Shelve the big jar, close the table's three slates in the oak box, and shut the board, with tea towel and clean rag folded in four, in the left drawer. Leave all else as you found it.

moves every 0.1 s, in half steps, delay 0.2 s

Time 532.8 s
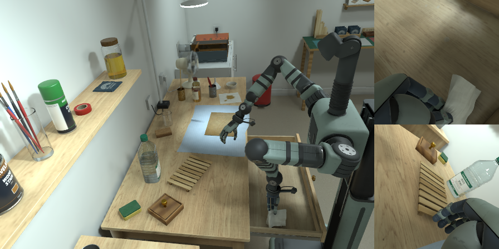C532 R538734571492600496409491459058t512504605i517575606m504575605r489575602e611640606 L576769471490582444486443419000t513468605i518456606m505456606r489461602e549658452

L508518530495500502500
L509516537495500502500
L511516543496500500500
L510520545
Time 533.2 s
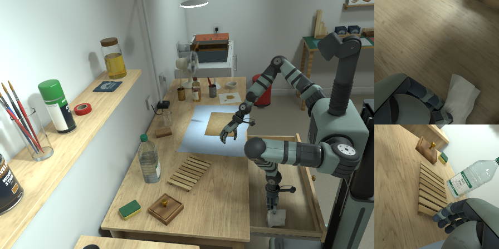C532 R538734571492600496409491459058t512504605i517575606m504575605r489575602e611640606 L577773476488580441486440422000t513468605i518456606m505456606r489461602e550662462

L511522547
L510526545502500501500
L509530537504500500500
L507528528506500501500
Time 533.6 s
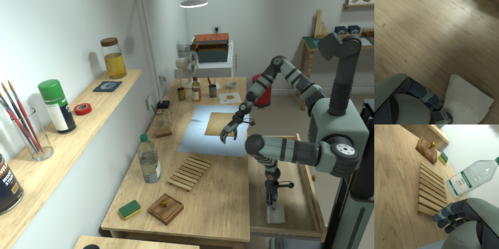C532 R538734571492600496409491459058t512504605i517575606m504575605r489575602e611639606 L579778487489579440486439422000t513468605i518456606m505456606r489461602e553667471

L504526520504500500500
L505522513505500498500
L503518508
L501510503
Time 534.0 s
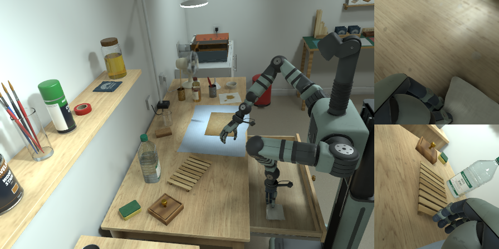C532 R538734571492600496409491459058t512504605i517575606m504575605r489575602e611639606 L580784493489581442485441421000t513468605i518456606m505456606r489461602e554673474

L502502501502500501500
hold
hold
hold
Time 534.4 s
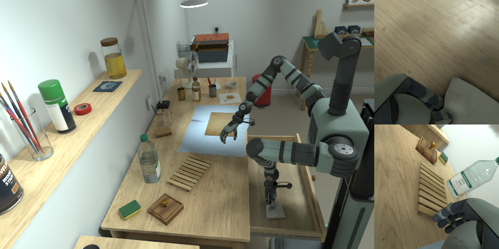C532 R538734571492600496409491459058t512504605i517575606m504575605r489575602e611639606 L580786494489582443485442420000t513468605i518456606m505456606r489461602e554674474

hold
Lt505463478i498521489m499510494r500498500
L501498498t502483492i499505496m499498498r500493500
L501496498t500510499i500486500m499488499r499480501
L501494498t500521500i500481500m501483500r500475500
L501494498t500525500i500479499m501483500
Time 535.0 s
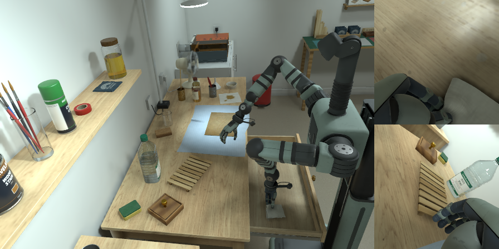C532 R538734571492600496409491459058t512504605i517575606m504575605r489575602e611639606 L580786494489582443485443419000t513466605i518454606m503454605r489458602e554674474

L503492499t500516500i500487499m500487500
L502492501t500505499i500491499m500491500
L502494501i500494500
L502494501t500499500m500500501
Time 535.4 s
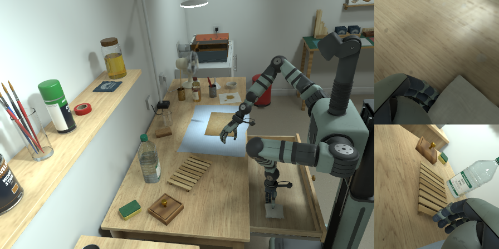C532 R538734571492600496409491459058t512504605i517575606m504575605r489575602e611639606 L581784494489582444485443419039t513488604i518436605m503436605r489435602e554673474

L503492504i500501501
L502492505503500499500e497502492
L504492506504500500500i500503500e494502488
L504488511507500499500e495494491
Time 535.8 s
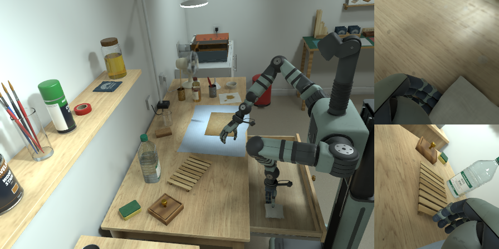C532 R538734571492600496409491459058t512504605i517575606m504575605r489575602e611640606 L581783495489582444485443419041t513487604i518432605m503434606r489435602e554672474

L504484515510500498500i500501500
L504476520512500497500
L504468520517500497500t500501500i500499500m500499499r500499500
L502464514514496498500
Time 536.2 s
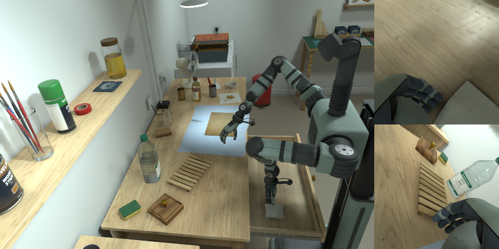C532 R538734571492600496409491459058t512504605i517575606m504575605r489575602e612640606 L581780498490585449485448416040t513487604i518434605m503434606r489435602e553670471

L502460510512492499500t500502500i500498500r500498500
L497446512515488501500m500498500r500498500
L495432515520484501500t500502500r500498500
L497424516521484499500t500503500i500498500m500497500r500497500
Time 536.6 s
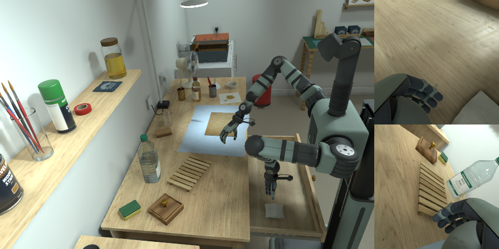C532 R538734571492600496409491459058t512504605i517575606m504575605r489575602e612640606 L582772502493590458488457410042t513488604i518433605m503433605r489433602e551662466

L497424516521484499500t500502500m500499500r500498500
L497424516521482499500t500503500i500496500m500497500r500497500e499456451
L497428516519484498500t500501500i500499500m500499500r500499500e502462454
L496442513516486499500t500503500i500497500m500497500r500497500
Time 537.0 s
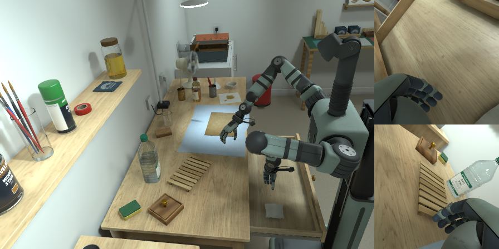C532 R538734571492600496409491459058t512504605i517575606m504575605r489575602e612640606 L580756506498596472499472404046t513490604i518431605m503431605r489431602e551651456

L498458508512490499500
L500476504507496499500
hold
hold
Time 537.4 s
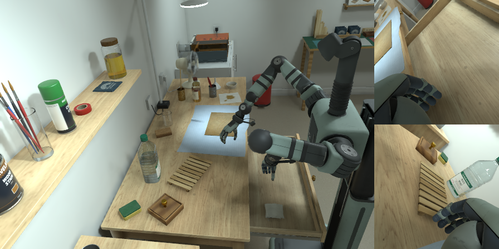C532 R538734571492600496409491459058t512504605i517575606m504575605r489575602e611640606 L580744510501598482508482402051t513493604i518428605m503428605r489428602e552646450

hold
B500498500
B500494500
B501487501
B501480501
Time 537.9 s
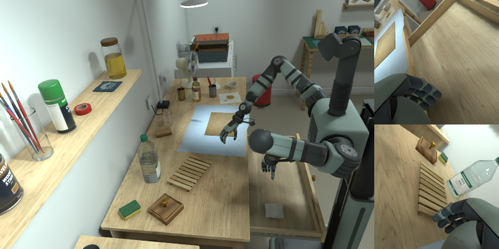C532 R538734572492600496409491459058t512504605i517575606m504575605r489575602e612640607 L580744510502599483507483402052t513493604i518428605m503428605r489428602e552646451

B502474501
B502468501
B502461502
B502456502
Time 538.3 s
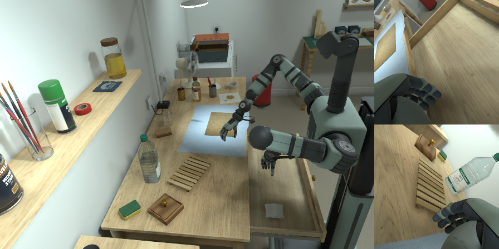C532 R539734580492600497409491458058t512504605i517575606m504575605r489575602e613640617 L581744519502599483508483402052t513493604i518428605m503428605r489428602e554646461

B503452502
B504447502
B504443502
B504441502
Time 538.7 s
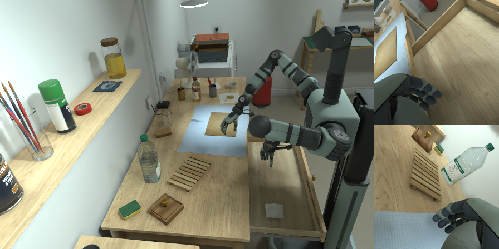C532 R542734599492600496410491458058t512504605i517575606m504575605r489575602e615640638 L584744538502599483508483402052t513493604i518428605m503428605r489428602e557646481

B503439502
B503436503
B504435503
B504435503
